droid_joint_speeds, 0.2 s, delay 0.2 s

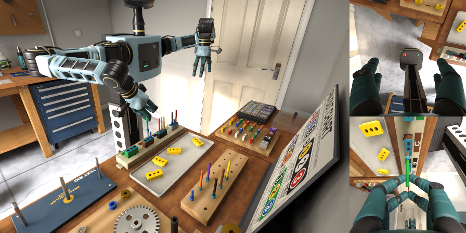R joints 87 106 -89 120 -58 74 19, 349 -340 167, 12 56 -82, -98 19 -1, 2, tips 19 -9 131, 19 9 131, -19 5 126, -19 -5 126. L joints 103 31 -81 106 -75 102 -13, 407 68 262, 0 0 -100, 0 -100 0, 112, tips 19 66 131, 19 -66 131, -19 -66 131, -19 66 131. Torso joints 748. Base. Camera 738 -850 482, -42 78 -46, 88 48 2

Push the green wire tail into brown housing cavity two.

[0.00, 0.01, 0.00, 0.01, 0.00, 0.00, 0.00, 1.00, 0.000, 0.000, 0.000, 0.000, 0.000, 0.000, 0.000, 0.000, 0.000, 0.000, 0.000, 0.000, 0.00, 0.00, 0.00, 0.01, 0.00, 0.00, 0.00, 0.00, 0.000, 0.000, 0.000, 0.000, 0.000, 0.000, 0.000, 0.000, 0.000, 0.000, 0.000, 0.000, 0.000, 0.000, 0.000, 0.00]
